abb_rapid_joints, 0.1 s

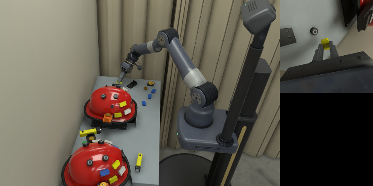R joints 48 62 60 44 72 -49, 542 -311 74, 42 53 -74, 16 76 63, 21. Torso joints 495. Base. Camera 362 1166 1125, 2 -79 -61, -100 -7 5
MoveAbsJ [47.8,62.5,59.8,44.1,72.2,-48.9], vmax, fine, tool0;
g_MoveTo 21.1;
Set_torso [494.7];
Set_base [0.0,0.0,0.0];

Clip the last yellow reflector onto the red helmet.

MoveAbsJ [50.3,62.0,64.1,49.8,77.6,-51.7], vmax, fine, tool0;
g_MoveTo 0.5;
Set_base [0.0,-0.1,0.0];
